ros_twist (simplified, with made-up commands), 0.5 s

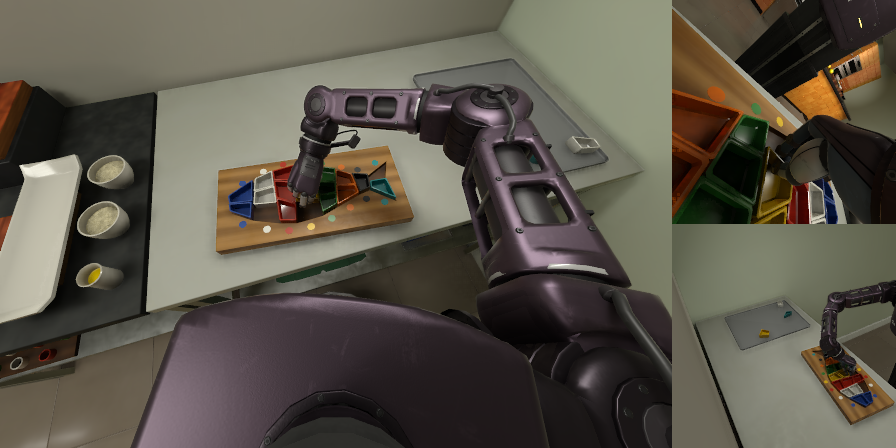R 376 105 39, -3 28 -96, -100 4 5, 0, tips 13 33 104, 20 43 106, 6 44 105, -8 36 47, -18 35 43. Base. Camera 111 5 500, 41 4 -91, 11 -99 0

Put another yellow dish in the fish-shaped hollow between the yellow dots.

twist: {linear: {x: 0.005, y: 0.002, z: -0.006}, angular: {x: 0.00, y: 0.00, z: 0.00}}
gripper: {position: 0.000}
thumb: {thumb_x: 0.000, thumb_y: 0.000, thumb_z: 0.000}
index: {index_x: 0.000, index_y: 0.000, index_z: 0.000}
middle: {middle_x: 0.000, middle_y: 0.000, middle_z: 0.000}
ring: {ring_x: 0.000, ring_y: 0.000, ring_z: 0.000}
little: {little_x: 0.000, little_y: 0.000, little_z: 0.000}
cmd_vel: {linear: {x: 0.000, y: 0.000}, angular: {z: 0.000}}
